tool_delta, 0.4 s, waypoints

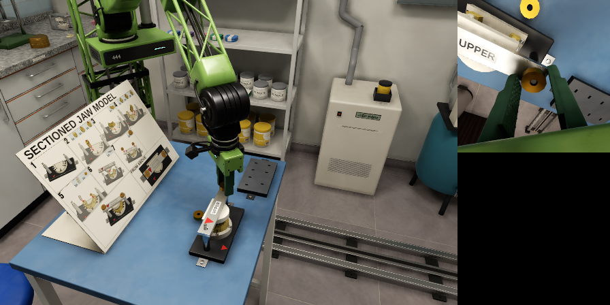R -12 565 645, 0 100 0, -41 0 91, 36. Base. Camera 1513, 0 57 82, 100 1 0

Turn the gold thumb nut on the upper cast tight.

R500500500500500426500 B500500500
